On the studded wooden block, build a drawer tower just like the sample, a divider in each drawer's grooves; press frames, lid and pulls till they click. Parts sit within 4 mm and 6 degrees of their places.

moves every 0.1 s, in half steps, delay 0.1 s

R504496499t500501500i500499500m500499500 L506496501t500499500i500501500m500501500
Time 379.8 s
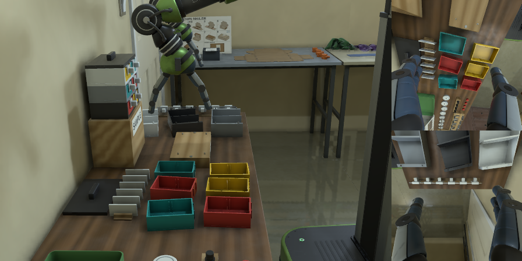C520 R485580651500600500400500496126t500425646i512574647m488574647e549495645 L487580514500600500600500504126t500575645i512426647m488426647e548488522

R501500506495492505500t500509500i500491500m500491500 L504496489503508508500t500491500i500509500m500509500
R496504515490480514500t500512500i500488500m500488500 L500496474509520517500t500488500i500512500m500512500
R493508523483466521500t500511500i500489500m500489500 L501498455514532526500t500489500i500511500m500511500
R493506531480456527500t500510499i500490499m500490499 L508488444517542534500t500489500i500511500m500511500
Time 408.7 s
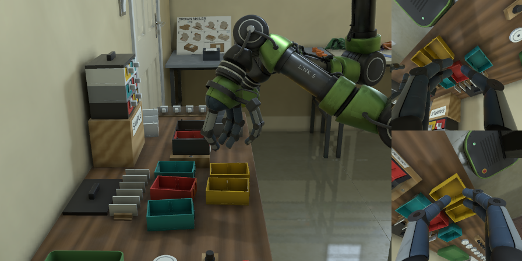C520 R529605513500600494588497453021t500480646i512519647m488519647e618566550 L511587463493599513430504429015t500516645i512485646m488485646e599567435

R503538376506452497500 L512480354501458506500
R502546396504456497500 L512480354501458506500
R502550421504462497500 L512480356499458506500
R503540453 L512480356499460506500
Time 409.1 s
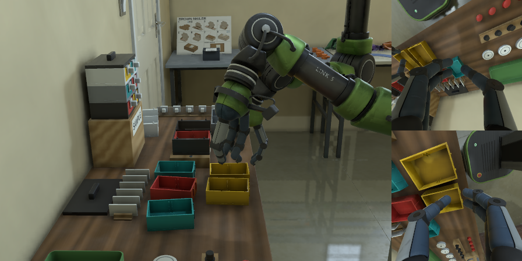C520 R529612492504600499598496481021t500480646i512519647m488519647e608567545 L513583437486598512449503414015t500516645i512485646m488485646e606567433

R502522475500486500500 L512480356499460506500
L512480356499460506500
L512478354497458507500
L510480357497458507500
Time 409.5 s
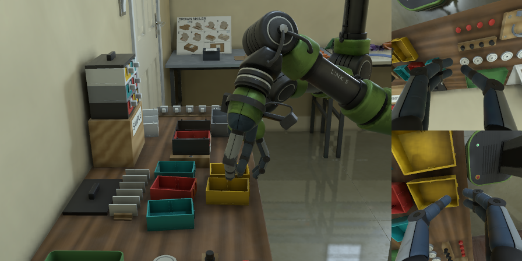C520 R529616487504600500599496489021t500480646i512519647m488519647e607567544 L514581417481598509467503406015t500516645i512485646m488485646e606567434

L509484363497460507500
L508500381497464505500
L508514406497470505500
L505516441
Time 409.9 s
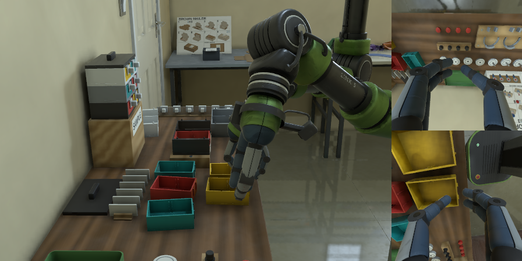C520 R529616487504600500599496489021t500480646i512519647m488519647e607567544 L516579395477597505488502401015t500516645i512485646m488485646e602567434

L503510469
hold
hold
hold
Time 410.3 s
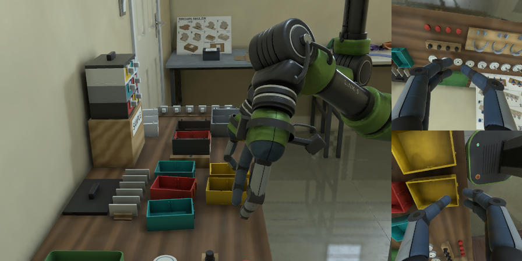C520 R529616487504600500599496489021t500480646i512519647m488519647e608567544 L516581388475597502496501400015t500516645i512485646m488485646e601567434

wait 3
L503498504
R501500504 L503498506
hold
hold
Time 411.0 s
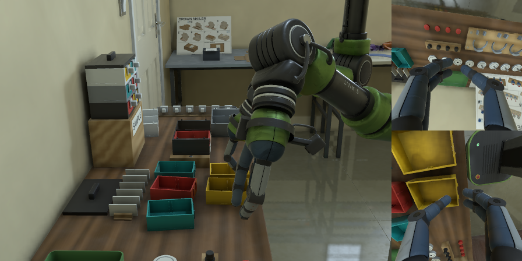C520 R529616487504600500599496489021t500480646i512519647m488519647e608567544 L516581388475597501496500400015t500516645i512485646m488485646e601567434

hold
hold
R503516495
R505532493
R505540493
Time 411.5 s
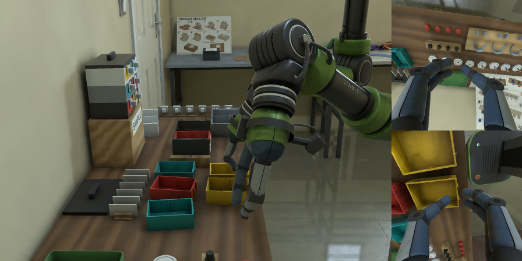C520 R529618487504600500599496489021t500480646i512519647m488519647e608567544 L516581388475597501496500400015t500516645i512485646m488485646e601567434

R505538495
R504534497
R502532500
R502522502
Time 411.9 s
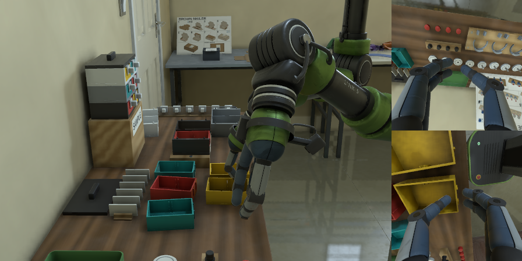C520 R530624486504600500599496489021t500480646i512519647m488519647e607567544 L516581388475597501496500400015t500516645i512485646m488485646e601567434

hold
hold
hold
hold
R500502502t500504500i500496500m500496500
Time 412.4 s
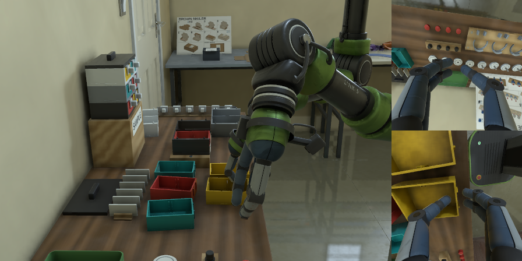C520 R530626486504600500599496489021t500480646i512519647m488519647e608567544 L516581388475597501496500400015t500516645i512485646m488485646e601567434

Rt500505500i500495500m500495500
Rt500505500i500495500m500495500
R502500500t500505500i500495500m500495500
R502500500t500505500i500495500m500495500
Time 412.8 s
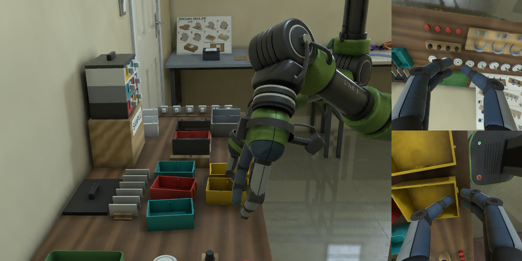C520 R530626486504600500599496489012t500485646i512514647m488514647e607567544 L516581388475597501496500400015t500516645i512485646m488485646e601567434

Rt500505500i500495500m500495500
Rt500505500i500494500m500494500
Rt500505500i500494500m500494500
Rt500501499i500499499m500498499
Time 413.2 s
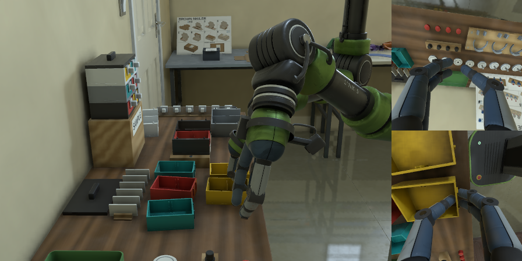C520 R530626486504600500599496489002t500490646i512509647m488510647e607567544 L516581388475597501496500400015t500516645i512485646m488485646e601567434

R502494502t500513493i500491495m500490495
R500470502t500524485i500482490m500481490
R499438504t500531479i500476486m500476486
R489406510498498500500t500529481
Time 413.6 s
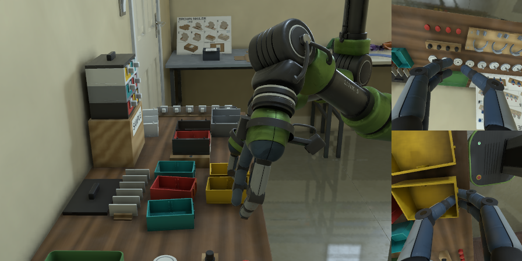C520 R530624486504600500599496489000t500493644i512507646m488508646e608567544 L516581388475597501496500400015t500516645i512485646m488485646e601567434

R479386519500496500500t500528482
R457384537500496500500
R436392555500494500500
R418410569
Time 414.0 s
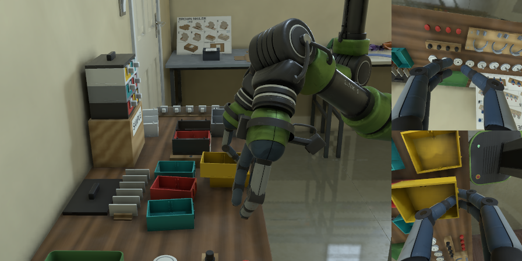C520 R525608490504600499599496491000t500493644i512507646m488507646e606567543 L516581388475597501496500400015t500516645i512485646m488485646e601567434

R410428575500494500500
R418458571
R432484559
R455498539502498502500
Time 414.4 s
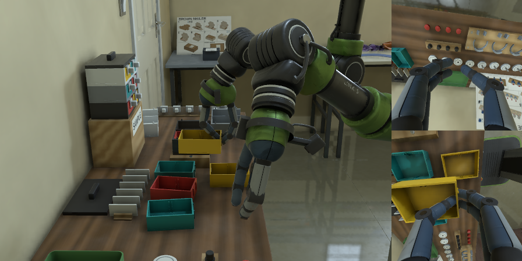C520 R512597501505600499600495494000t500493644i512507646m488507646e600566540 L516581388475597501496500400015t500516645i512485646m488485646e601567434

hold
hold
hold
hold
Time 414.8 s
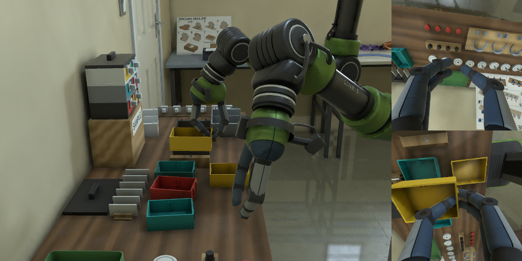C520 R507597504504600500600496494000t500493644i512507646m488507646e597566539 L516581388475597501496500400015t500516645i512485646m488485646e601567434

hold
B500493500
B500482500
B500469500
B501458500
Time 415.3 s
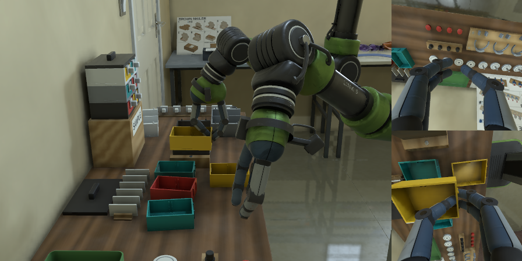C520 R507597506504600501600496494000t500493644i512507646m488507646e597566542 L516581390475597502496501400015t500516645i512485646m488485646e601567437

R504500512498500500500 B501448499
R501500506 B501441499
B501437500
B501437500
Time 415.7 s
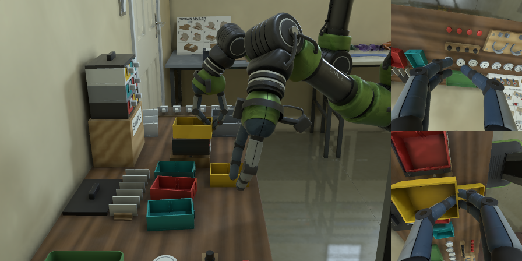C520 R509598530504600500600496494000t500493644i512507646m488507646e599566564 L517581413475597501496500400015t500516645i512485646m488485646e602567459

B500438499
B500443499
B500450500
B501459500
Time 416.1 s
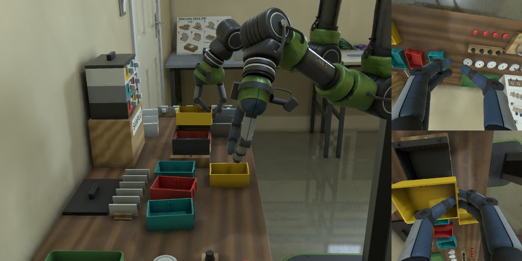C520 R510598556504600500600496494000t500493644i512507646m488507646e600566590 L518581440475597501496500400015t500516645i512485646m488485646e604567485

R501498496 B501469500
B500482499
Rt500527483i500476486m500477487
hold
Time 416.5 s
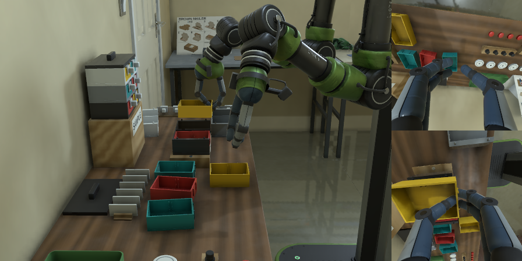C520 R510598571504600499600496494000t500493644i512507646m488507646e600566604 L519580455475597501496500400015t500516645i512485646m488485646e604567499

hold
hold
hold
hold
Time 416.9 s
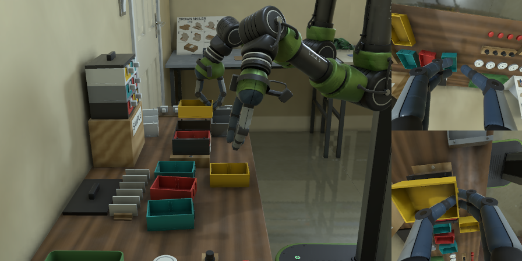C520 R511597569504600500600496494000t500493644i512507646m488507646e600566604 L519581453475597502496501400015t500516645i512485646m488485646e604567499

hold
hold
hold
R501522492
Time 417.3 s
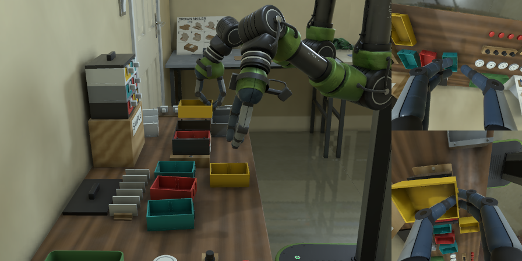C520 R511598570504600500600496494000t500493644i512507646m488507646e600566604 L519581454475597501496500400015t500516645i512485646m488485646e604567499

R502542486
R502542486
hold
R501510496
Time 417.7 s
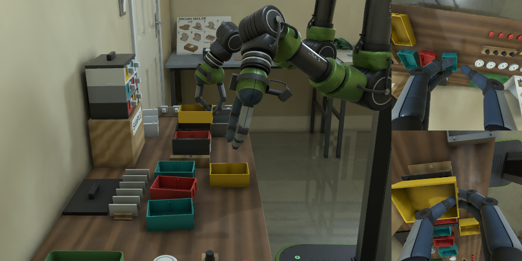C520 R510602568505600500600495494000t500493644i512507646m488507646e601566604 L519581454475597501496500400015t500516645i512485646m488485646e604567499

hold
hold
hold
R499500504492496501500
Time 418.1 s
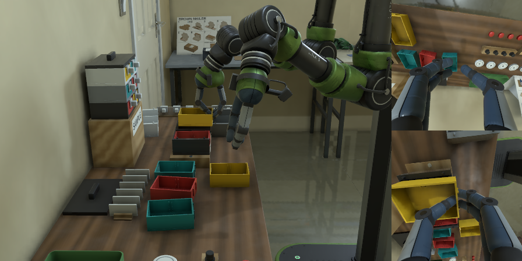C520 R510604568504600500600496494000t500493644i512507646m488507646e601566604 L519581454475597501496500400015t500516645i512485646m488485646e604567499

R495502507486496500500
R495508507486496500500
R497512505
R501512504
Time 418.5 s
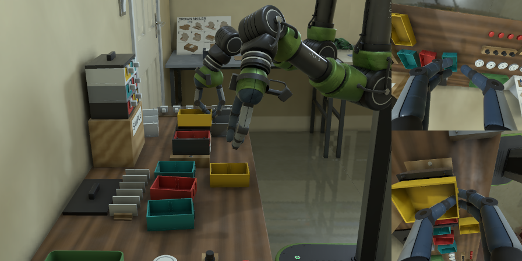C520 R510605568505600494600495496000t500493644i512507646m488507646e602566605 L519581454475597501496500400015t500516645i512485646m488485646e604567499

R501508506
R502504502508500501500
R502506498516500500500
R501506494516500500500
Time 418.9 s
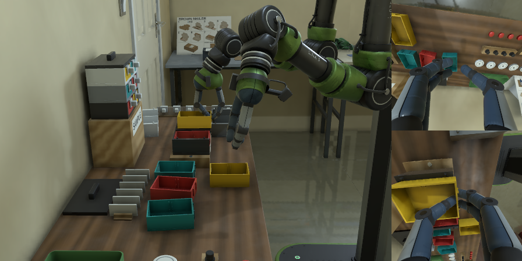C520 R509606569505600495600495496000t500493644i512507646m488507646e602566606 L519581454475597501496500400015t500516645i512485646m488485646e604567499

R501508494
hold
R502504500
hold
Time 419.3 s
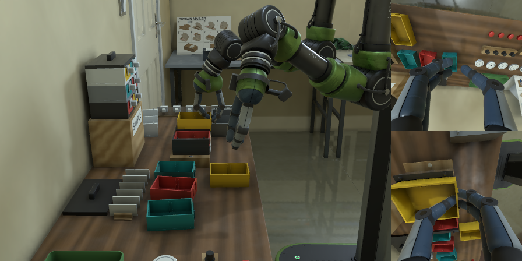C520 R509607568505600501600495496000t500493644i512507646m488507646e601566604 L519581454475597501496500400015t500516645i512485646m488485646e604567499

R502500502
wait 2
R502512500
R502526502t500526484m500476486
R502538502
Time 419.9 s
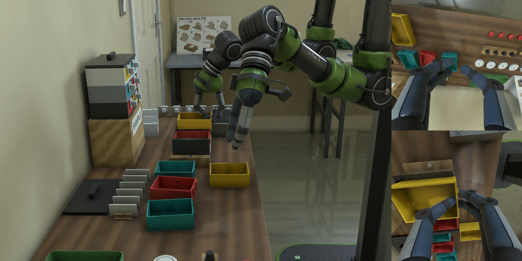C520 R509608568505600501600495496000t500493644i512507646m488507646e601566604 L519581454475597501496500400015t500516645i512485646m488485646e604567499

R502540502
R500536502
R500528500
R494518501
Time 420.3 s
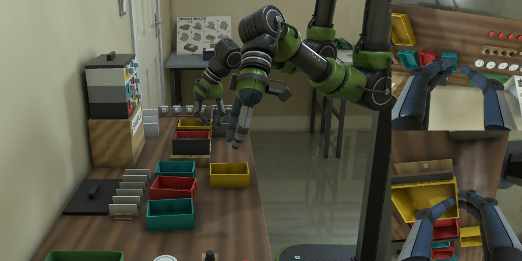C520 R509614568505600501600495496000t500493644i512507646m488507646e601566605 L519581454475597501496500400015t500516645i512485646m488485646e604567499

R492508501
R492502501
hold
hold
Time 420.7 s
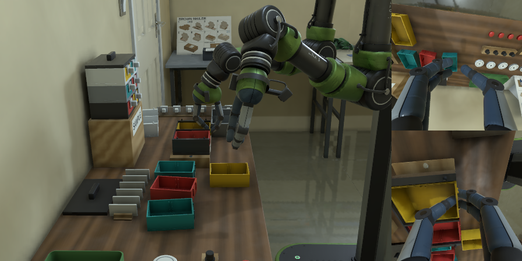C520 R508616568505600501600495496000t500493644i512507646m488507646e601566604 L519581454475597501496500400015t500516645i512485646m488485646e604567499

hold
R500498502t500514493i500487494m500487494 L481508521
Rt500501500i500499500m500499500 L458520543502500498500
R500496502t500499500i500501500m500501500 L433532567501500496500
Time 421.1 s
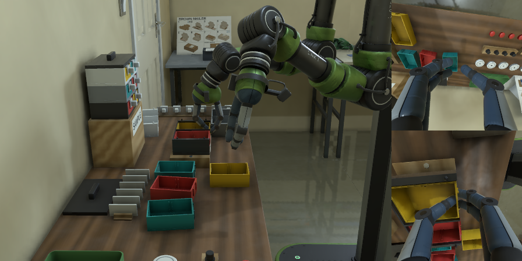C520 R508616568505600501600495496000t500493644i512508646m488507646e600566604 L517581455475597501496500400015t500516645i512485646m488485646e604567499

Rt500497500i500502500m500502500 L416540584501502496500
Rt500497499i500503499m500503499 L405544594503502495500
Rt500491500i500508499m500508499 L402546598503502495500
R502492500t500484501i500517500m500517500 L402548600503500495500
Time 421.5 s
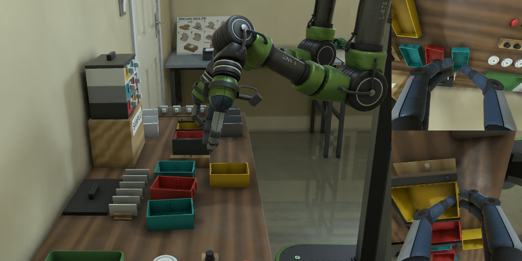C520 R508616568505600501600495496005t500489644i512511646m488511646e600566604 L504588468478598503495501400015t500516645i512485646m488485646e597567498

R502482500 L402548600503500495500
R502458500t500491501i500509501m500509501 L402548600503502495500
R503434504500502500500 L400546600503502495500
R508412523498514500500t500498500 L400546600503502495500
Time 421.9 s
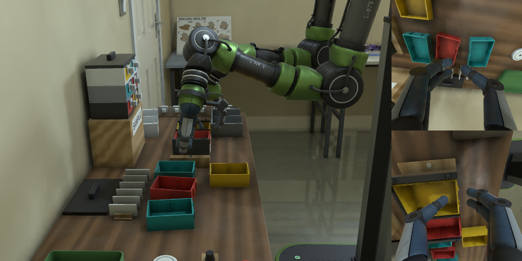C520 R508612568505600501600495496034t500475645i512526647m488526647e600566604 L488596483481598504495503400015t500516645i512485646m488485646e585565499

R513404547496530501500 L400546600503502495500
R523414581494546501500 L400548600503502495500
R529434609492556503500 L402548600503500495500
R534450626490560504500 L406554596503500495500
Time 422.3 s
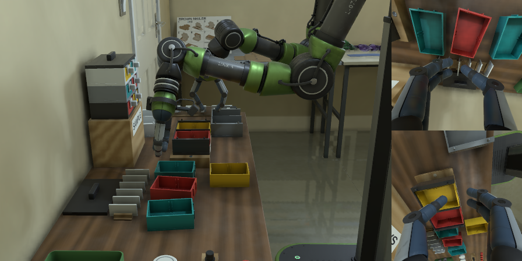C520 R510599576504600498598496480036t500473645i512526647m488526647e601566605 L472604499485599506494505400015t500516645i512485646m488485646e569560503

R535462634491562505500 L413562588503500495500
R536466638493562505500 L432568571503502495500
R538468638493564505500 L453568550
R538468638495564507500 L476550528
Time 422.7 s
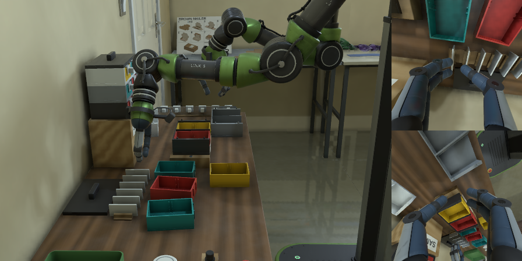C520 R515592597499600492586496449036t500473645i512526647m488526647e608567609 L458614513488599507494506400015t500516645i512485646m488485646e552551509

R538468638495564507500 L490528512
R538468638497564509500
R538470638497564509500
R538470638497562509500
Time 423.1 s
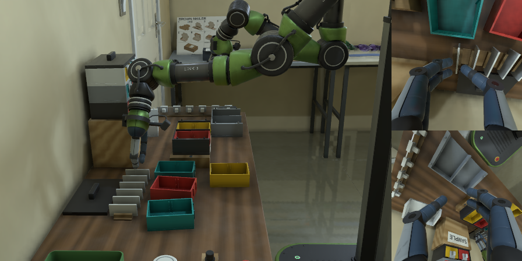C520 R520587618492599489563497423036t500473645i512526647m488526647e614567609 L456619515488599508494507400015t500516645i512485646m488485646e547547511

R536470638497562509500
R536468638500564510500
R535470636500564510500
R537470634502562510500
